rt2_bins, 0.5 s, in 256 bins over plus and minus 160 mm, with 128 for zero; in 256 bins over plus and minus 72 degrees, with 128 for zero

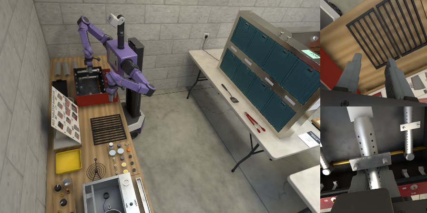R 340 -57 236, 0 -2 -100, -24 -97 2, 23. L 340 460 316, 0 0 -100, 82 58 0, 40. Base. Camera 798 1571 1444, -47 -54 -70, -83 54 14

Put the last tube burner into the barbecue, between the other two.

0 125 143 118 128 128 128 227 128 128 128 128 128 128 146 128 128 128
